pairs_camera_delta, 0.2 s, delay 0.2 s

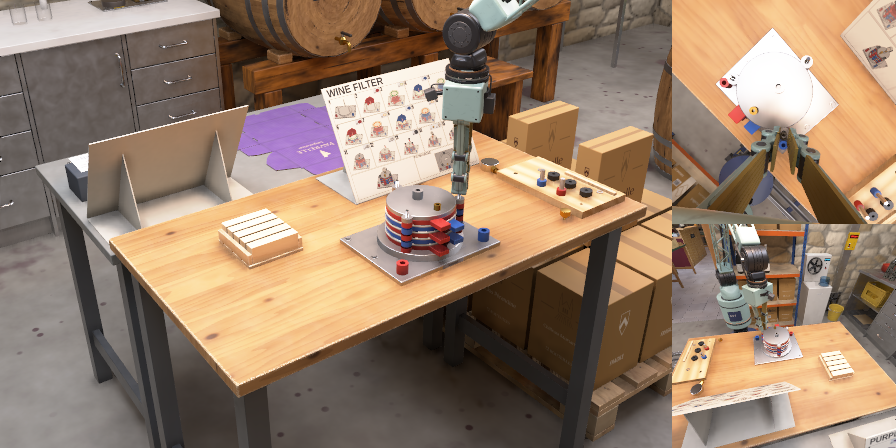R 274 -92 1736, 2 88 48, 28 -47 84, 15. Camera 899, -2 -87 -48

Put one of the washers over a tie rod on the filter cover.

position x=+0 y=+3 z=+1 rotation rx=+0.0 ry=+0.1 rz=+0.0 grip=-3
